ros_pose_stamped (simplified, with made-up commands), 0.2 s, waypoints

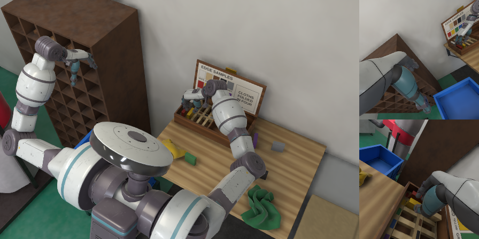R 787 195 92, 2 6 -100, 1 100 6, 22, tips 21 37 153, 30 79 155, 6 80 155. L 481 610 391, 0 0 -100, -100 0 0, 119, tips 21 14 152, 30 -130 154, 6 -130 154. Base. Camera -326 -427 1524, 54 34 -77, 52 -85 -1
right_pose: {position: {x: 0.7868, y: 0.1950, z: 0.0923}, orientation: {x: 0.003, y: 0.999, z: 0.030, w: 0.012}}
right_gripper: {position: 0.0218}
right_thumb: {thumb_x: 0.0212, thumb_y: 0.0370, thumb_z: 0.1529}
right_index: {index_x: 0.0298, index_y: 0.0787, index_z: 0.1548}
right_middle: {middle_x: 0.0057, middle_y: 0.0796, middle_z: 0.1547}
left_pose: {position: {x: 0.4813, y: 0.6096, z: 0.3912}, orientation: {x: -0.707, y: 0.707, z: -0.001, w: 0.000}}
left_gripper: {position: 0.1190}
left_thumb: {thumb_x: 0.0214, thumb_y: 0.0135, thumb_z: 0.1519}
left_index: {index_x: 0.0299, index_y: -0.1296, index_z: 0.1536}
left_middle: {middle_x: 0.0058, middle_y: -0.1301, middle_z: 0.1545}
base: {forward: 0.0000, left: 0.0000, turn_left: 0.000}

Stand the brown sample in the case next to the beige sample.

right_pose: {position: {x: 0.7781, y: 0.1831, z: 0.1243}, orientation: {x: 0.003, y: 0.999, z: 0.030, w: 0.012}}
right_gripper: {position: 0.0214}
right_thumb: {thumb_x: 0.0211, thumb_y: 0.0371, thumb_z: 0.1529}
right_index: {index_x: 0.0297, index_y: 0.0794, index_z: 0.1548}
right_middle: {middle_x: 0.0057, middle_y: 0.0803, middle_z: 0.1539}
left_pose: {position: {x: 0.4811, y: 0.6090, z: 0.3921}, orientation: {x: -0.707, y: 0.707, z: 0.000, w: 0.000}}
base: {forward: -0.0009, left: -0.0001, turn_left: 0.000}
